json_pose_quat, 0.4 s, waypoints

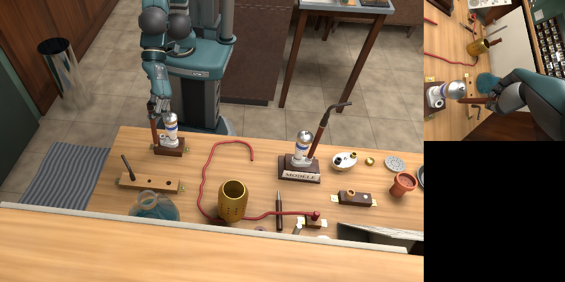R 570 107 215, 28 -32 -91, 74 67 -1, 8, tips 15 35 125, 21 57 124, 4 58 125. Base. Camera 1124 426 832, -62 -16 -77, -26 97 1
{"arm": {"position": [0.570, 0.107, 0.215], "rotation": [0.195, 0.393, 0.894, -0.092], "gripper": 0.008, "thumb": [0.015, 0.035, 0.125], "index": [0.021, 0.057, 0.124], "middle": [0.004, 0.058, 0.125]}, "base": [0.000, 0.000, 0.000]}

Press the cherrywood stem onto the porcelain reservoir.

{"arm": {"position": [0.527, 0.105, 0.219], "rotation": [0.187, 0.392, 0.896, -0.094], "gripper": 0.000, "thumb": [0.015, 0.042, 0.123], "index": [0.021, 0.054, 0.123], "middle": [0.004, 0.056, 0.124]}}
